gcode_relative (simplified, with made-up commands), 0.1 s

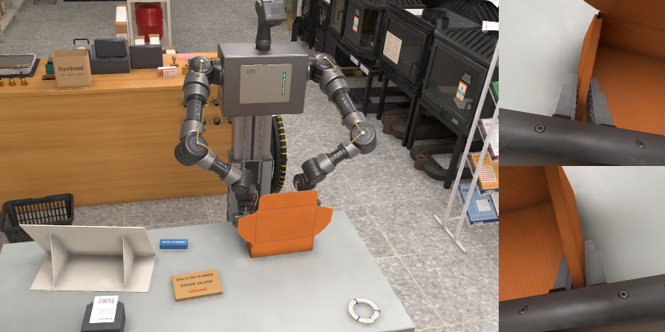R 479 -119 842, 36 1 -93, 4 -100 1, 9. L 476 129 867, 43 1 -90, 3 -100 1, 13. Base. Camera 2012 -448 2162, -84 18 -52, 18 98 4

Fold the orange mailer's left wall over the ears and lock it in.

T1 G91 G1 X0.0 Y0.0 Z0.0 A0.0 B0.0 C0.0 S4.6
T2 G91 G1 X0.4 Y-0.1 Z-4.8 A0.0 B0.0 C0.0 S9.6
